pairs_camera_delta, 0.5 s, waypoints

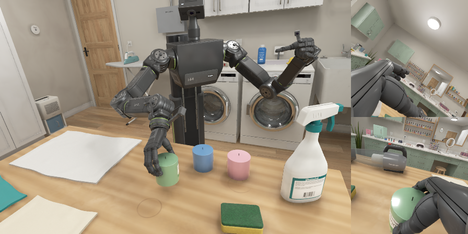R -24 144 616, 41 91 -3, -58 24 -78, 64, tips 12 -1 105, 17 76 105, 3 76 105, -11 73 102, -23 74 92. L 379 -235 708, -96 18 -23, -24 -4 97, 81, tips 13 10 103, 18 -89 104, 3 -89 105, -11 -90 102, -24 -88 86. Camera 467, -8 -91 -40

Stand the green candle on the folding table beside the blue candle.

R: position x=+6 y=-48 z=+114 rotation rx=-0.6 ry=-8.7 rz=-3.5 grip=-15 thumb thumb_x=+2 thumb_y=+48 thumb_z=-10 index index_x=+0 index_y=-22 index_z=+0 middle middle_x=+0 middle_y=-13 middle_z=-1 ring ring_x=+0 ring_y=-7 ring_z=+0 little little_x=+0 little_y=+1 little_z=+0 | L: position x=+0 y=-1 z=+1 rotation rx=-0.1 ry=+0.0 rz=+0.0
